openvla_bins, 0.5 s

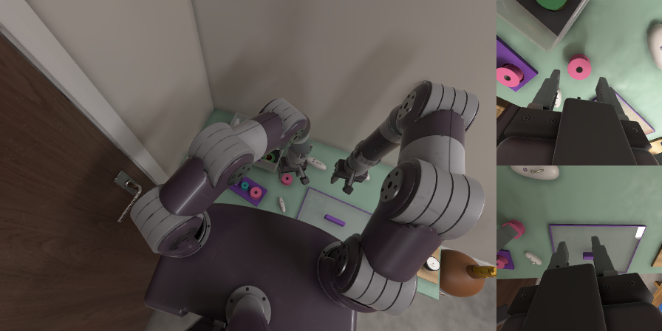R 346 59 855, 0 43 90, 97 23 -11, 41. L 170 36 946, 0 44 90, 99 -12 6, 63. Base. Camera 1721, 0 -44 -90

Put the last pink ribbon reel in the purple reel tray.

128 128 128 128 128 128 112 127 144 162 128 128 128 171 128 128 128
